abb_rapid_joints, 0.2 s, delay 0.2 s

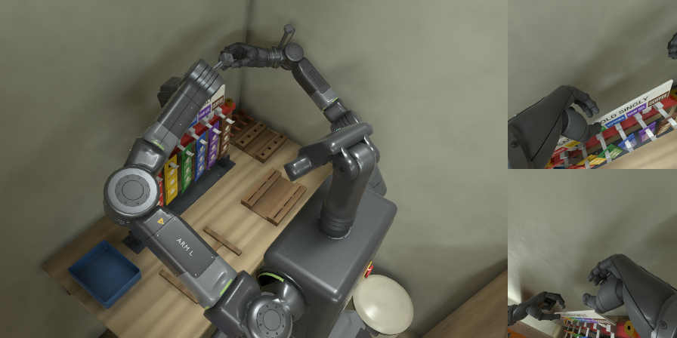R joints 52 59 -18 76 135 -59 27, 552 -345 442, 0 100 1, 100 -1 4, 24, tips 15 27 125, 21 66 126, 4 66 125, -13 67 122, -28 69 109. L joints 116 5 -83 80 74 -82 80, 524 -114 420, 6 -21 -98, -100 2 -6, 16, tips 15 -31 124, 24 -62 125, 6 -62 125, -10 -41 65, -22 -39 59. Torso joints 263. Base. Camera -53 493 1127, 32 -59 -74, -80 -58 11
T_ROB_R: MoveAbsJ [52.2,59.5,-18.2,76.0,135.4,-58.9,27.5], vmax, fine, tool0;
T_ROB_R: g_MoveTo 24.1;
T_ROB_R: Set_thumb [15.0,27.1,124.5];
T_ROB_R: Set_index [20.8,66.3,125.6];
T_ROB_R: Set_middle [3.6,66.2,125.3];
T_ROB_R: Set_ring [-12.8,67.3,121.9];
T_ROB_R: Set_little [-27.8,69.0,108.8];
T_ROB_L: MoveAbsJ [116.3,5.0,-82.5,79.9,73.7,-82.2,79.6], vmax, fine, tool0;
T_ROB_L: g_MoveTo 15.7;
T_ROB_L: Set_thumb [15.3,-31.4,124.3];
T_ROB_L: Set_index [24.0,-61.8,125.3];
T_ROB_L: Set_middle [6.2,-62.3,124.8];
T_ROB_L: Set_ring [-10.1,-40.9,64.8];
T_ROB_L: Set_little [-21.6,-39.0,58.9];
Set_torso [262.5];
Set_base [0.0,0.0,0.0];

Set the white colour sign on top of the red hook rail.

T_ROB_R: MoveAbsJ [52.3,59.4,-18.3,76.0,135.3,-58.9,27.5], vmax, fine, tool0;
T_ROB_R: Set_thumb [15.0,26.6,124.5];
T_ROB_R: Set_index [20.8,67.0,125.6];
T_ROB_R: Set_middle [3.6,66.3,125.3];
T_ROB_R: Set_ring [-12.8,67.4,121.9];
T_ROB_R: Set_little [-27.9,69.1,108.9];
T_ROB_L: MoveAbsJ [116.9,10.1,-81.2,91.2,72.5,-79.3,69.5], vmax, fine, tool0;
T_ROB_L: g_MoveTo 16.5;
T_ROB_L: Set_thumb [15.4,-31.2,124.4];
T_ROB_L: Set_index [24.0,-61.7,125.3];
T_ROB_L: Set_middle [6.1,-62.4,124.8];
T_ROB_L: Set_ring [-10.1,-39.9,65.8];
T_ROB_L: Set_little [-21.2,-39.2,58.5];
Set_base [0.1,0.0,0.0];
